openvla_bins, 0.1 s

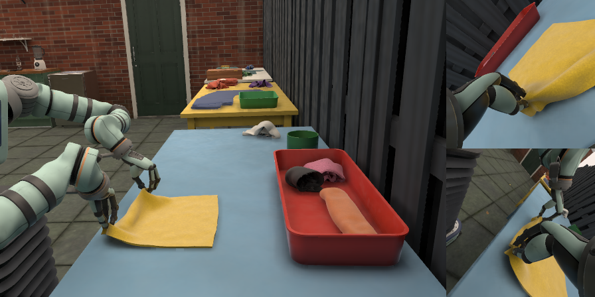R -265 171 811, 4 95 30, 11 -30 95, 0, tips 13 36 103, 19 47 104, 3 47 104. L -212 115 988, 9 95 28, -100 7 7, 0, tips 11 -35 103, 19 -47 105, 3 -48 105. Base. Camera 425, -4 -96 -29

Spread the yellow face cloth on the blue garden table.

129 131 129 127 127 127 0 128 128 128 128 128 128 128 128 128 129 130 129 129 128 129 0 128 128 128 128 128 128 128 128 128 128 128 128
